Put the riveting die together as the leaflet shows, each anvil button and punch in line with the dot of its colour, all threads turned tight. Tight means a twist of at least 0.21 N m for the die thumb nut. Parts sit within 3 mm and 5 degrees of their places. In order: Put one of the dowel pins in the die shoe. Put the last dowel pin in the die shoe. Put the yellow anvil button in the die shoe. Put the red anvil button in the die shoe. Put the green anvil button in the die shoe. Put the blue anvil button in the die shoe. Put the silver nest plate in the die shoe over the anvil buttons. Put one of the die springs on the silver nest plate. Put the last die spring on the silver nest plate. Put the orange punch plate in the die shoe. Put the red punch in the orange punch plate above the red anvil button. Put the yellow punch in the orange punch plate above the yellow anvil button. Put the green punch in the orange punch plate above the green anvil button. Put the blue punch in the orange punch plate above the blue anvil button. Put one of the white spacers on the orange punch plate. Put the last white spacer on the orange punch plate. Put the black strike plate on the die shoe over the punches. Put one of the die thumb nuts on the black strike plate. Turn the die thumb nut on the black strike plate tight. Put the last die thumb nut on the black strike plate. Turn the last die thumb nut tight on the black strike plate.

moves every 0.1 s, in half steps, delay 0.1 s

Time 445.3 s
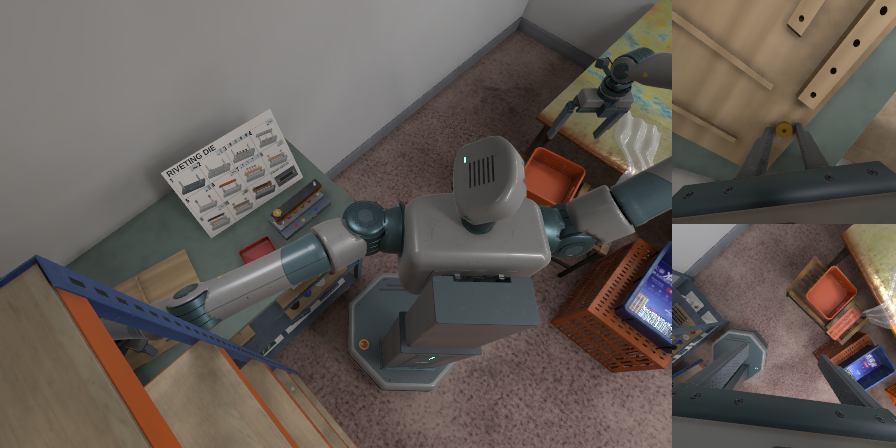C565 R677737437500600500600500498128e704630367 L339810284497599486598500478042e416704296

L502498500500500500460
L502498500500500500473
hold
L504488503
L506472511500498500500
L512456533500492500500
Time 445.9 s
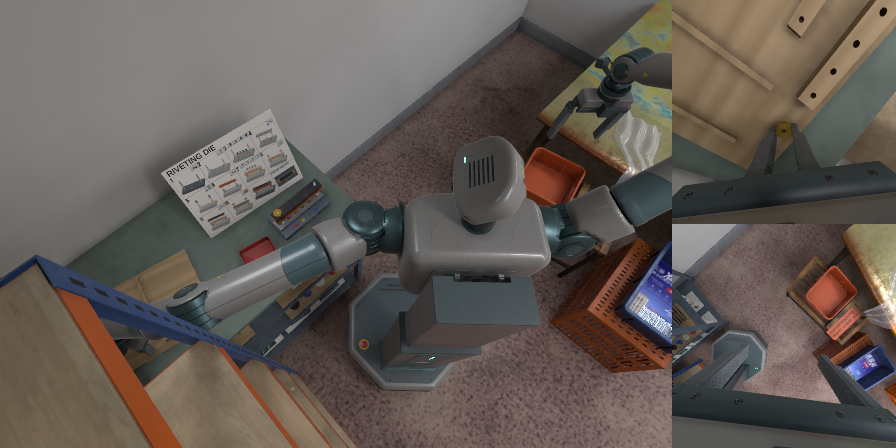C565 R677737437500600500600500498128e704630367 L339809285497599486598500478027e416703296

L521444566500484500500
L531444597502476500500e497414525
L538450620502470500500
L545460631502466500500
L550468637502466500500
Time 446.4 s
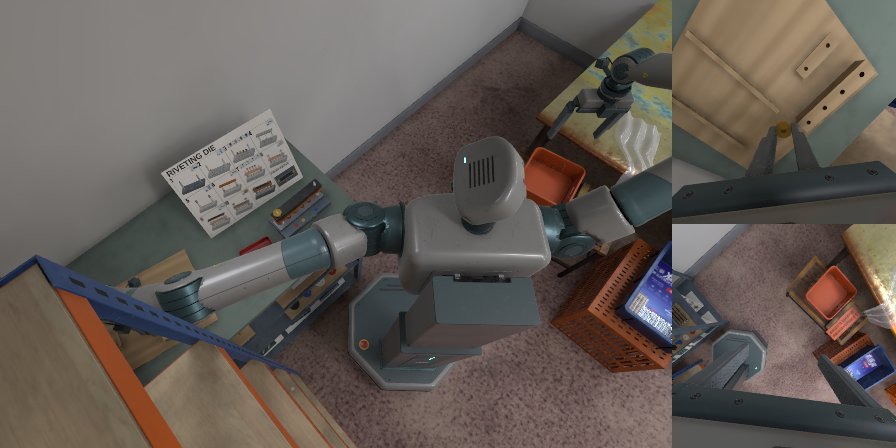C565 R677737437500600500600500498128e704630367 L343799300498599486600501492027e416690299

L556474636502464500500
L560476633502464498500
L564476633502464498500
L568474630502464498500e495452553
L571474628502464500500
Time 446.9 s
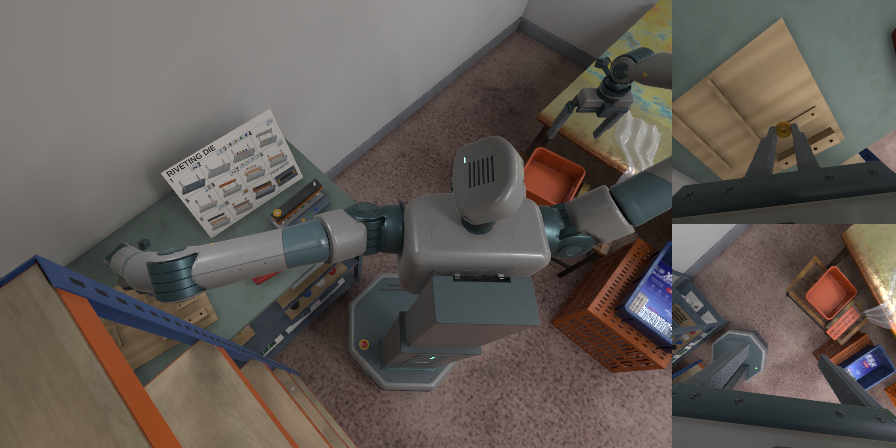C565 R677737437500600500600500498128e704630367 L354794328502599486599500517027e415677308

L575474625500462500500
L579476623502462500500
L582476620502462498500
L586474618502462498500
L590474613502462498500
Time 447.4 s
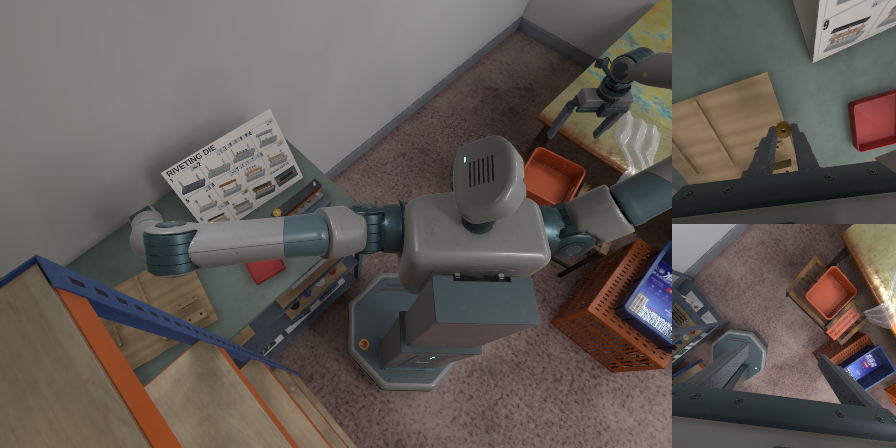C565 R677737437500600500600500498128e704630367 L369790353505599487591501542027e415668318

L593474611502462500500
L599474608502462500500
L602472604502460500500
L606472601502460498500
L608474597500460498500
